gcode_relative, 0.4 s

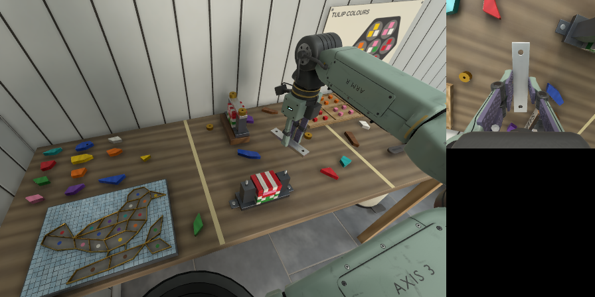R 601 -349 80, 1 0 -100, -30 95 0, 25. Base. Camera 234 -24 486, 67 -21 -71, -30 -95 0

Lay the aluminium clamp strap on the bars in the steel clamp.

G91 G1 X-30.9 Y53.2 Z28.5 A-0.2 B0.1 C28.6 S18.8
